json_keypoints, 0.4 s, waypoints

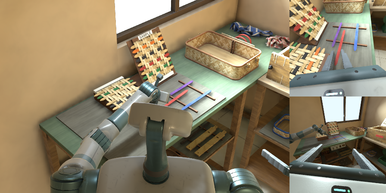R 341 -452 1108, 89 37 -25, 33 -92 -20, 128. L 890 -50 926, 68 -30 -67, -40 -92 0, 28. Base. Camera -573 9 2030, 80 2 -60, 2 -100 -1
{"right": {"points": [234.2, -496.2, 1138.1, 317.1, -383.3, 1122.1, 365.7, -520.0, 1093.1]}, "left": {"points": [809.0, -14.8, 1006.8, 880.5, -72.3, 925.8, 899.8, -28.4, 925.9]}, "base": [0.0, 0.0, 0.000]}

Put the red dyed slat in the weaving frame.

{"right": {"points": [234.2, -495.9, 1138.1, 317.0, -383.0, 1122.2, 365.7, -519.8, 1093.3]}, "left": {"points": [842.0, -28.1, 950.8, 913.0, -85.6, 869.4, 932.2, -41.6, 869.1]}}
